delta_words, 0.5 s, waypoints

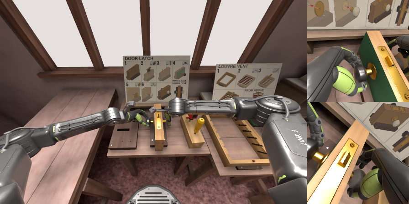R 91 515 375, 5 99 -10, -1 10 99, 58, tips 15 9 124, 24 82 125, 6 81 125, -10 40 66, -21 39 60. L -34 505 361, 71 69 -14, 2 -22 -98, 39, tips 15 -19 124, 24 -72 125, 7 -73 125, -10 -43 56, -22 -42 51. Base. Head 0 43. Camera 593, 0 69 72, 100 0 0

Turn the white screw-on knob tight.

R left 3 up 38 near 25 tipaway 0 close 3t501504500i499499500m500500500r500500500l500500500 L right 1 up 1 ccw 1 close 15t505471493i497515496m499514495r500500500l501500501 B500500500
